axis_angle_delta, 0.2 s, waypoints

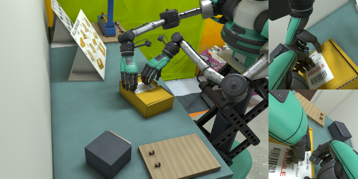R 585 -16 86, 0 3 -100, 11 99 3, 37, tips 16 21 125, 22 72 126, 4 72 125, -13 73 122, -27 75 109. L 487 -30 96, 10 2 -99, -96 -27 -10, 63, tips 14 -8 124, 21 -86 125, 4 -86 125, -13 -87 122, -28 -89 109. Base. Camera 866 865 689, -26 -79 -56, -96 29 4

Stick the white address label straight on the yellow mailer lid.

right position: -0.1 -0.1 -0.7; rotation: 0.60 -0.15 -0.78 0.4; gripper: 3.3; thumb: 0.0 0.3 0.0; index: -0.1 0.0 0.0; middle: 0.0 0.0 0.0; ring: 0.0 0.0 0.0; little: 0.0 0.1 0.0
left position: -0.4 -0.1 -0.4; rotation: -0.97 0.01 -0.25 0.4; gripper: 6.3; thumb: 0.0 0.0 0.0; index: 0.0 0.0 0.0; middle: 0.0 0.0 0.0; ring: 0.0 0.0 0.0; little: 0.0 0.0 0.0
base: 0.0 0.0 -0.1
